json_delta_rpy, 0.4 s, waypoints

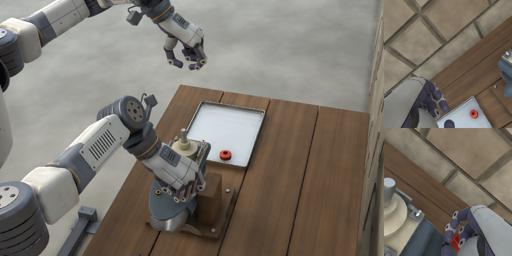R 559 -11 187, 0 1 -100, 100 -9 0, 0, tips 18 36 107, 22 55 109, 7 45 62, -10 43 56, -22 42 51. L 502 314 288, 0 0 -100, -100 10 0, 5, tips 17 -32 106, 18 -61 108, 6 -43 75, -10 -40 66, -21 -39 60. Base. Camera 767 -799 1012, -18 76 -62, 98 20 -3

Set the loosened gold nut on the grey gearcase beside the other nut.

{"right": {"position": {"x": 0.1, "y": 0.1, "z": -10.3}, "rotation": {"roll": -0.1, "pitch": 0.0, "yaw": 0.2}, "grip": 0.01, "thumb": {"thumb_x": 2.6, "thumb_y": 10.0, "thumb_z": -5.1}, "index": {"index_x": -1.0, "index_y": -9.6, "index_z": -6.1}, "middle": {"middle_x": 0.0, "middle_y": 0.0, "middle_z": -0.1}, "ring": {"ring_x": -0.3, "ring_y": -0.6, "ring_z": 0.1}, "little": {"little_x": 0.8, "little_y": -0.8, "little_z": 0.6}}, "left": {"position": {"x": 0.1, "y": 0.0, "z": -0.1}, "thumb": {"thumb_x": 0.0, "thumb_y": 0.2, "thumb_z": 0.0}, "index": {"index_x": -0.9, "index_y": -0.1, "index_z": -0.1}, "middle": {"middle_x": -0.1, "middle_y": -0.3, "middle_z": -0.2}, "ring": {"ring_x": 0.0, "ring_y": 0.0, "ring_z": 0.1}, "little": {"little_x": 0.2, "little_y": 0.0, "little_z": 0.1}}, "base": {"forward": 0.0, "left": 0.2, "turn_left": 0.0}}
